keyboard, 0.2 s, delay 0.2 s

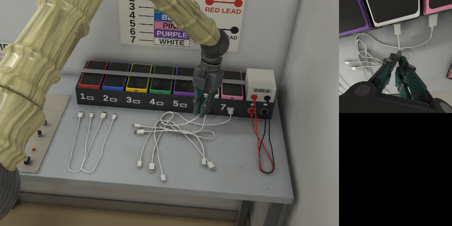R 131 881 1077, -10 99 -14, 83 0 -55, 11. Base. Camera 974, 2 64 77, 100 -3 0

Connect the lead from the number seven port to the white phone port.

> d7 r4 w11 q8 x11
